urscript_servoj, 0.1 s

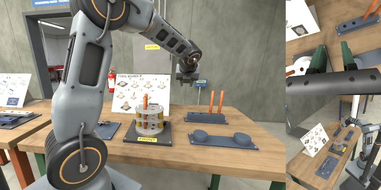R joints 22 10 101 40 37 121, 576 -127 271, 69 14 -71, 20 -98 0, 32. Torso joints 484. Base. Camera -77 -261 392, 83 49 -28, 50 -86 -1
servoj([0.3779, 0.1705, 1.7646, 0.7025, 0.6377, 2.1070])
rq_move(168)
set_torso([0.484])
set_base([0.000, 0.000, 0.0000])

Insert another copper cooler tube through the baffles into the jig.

servoj([0.3979, 0.3319, 1.5660, 0.6395, 0.6268, 2.2229])
set_base([0.000, 0.000, 0.0001])
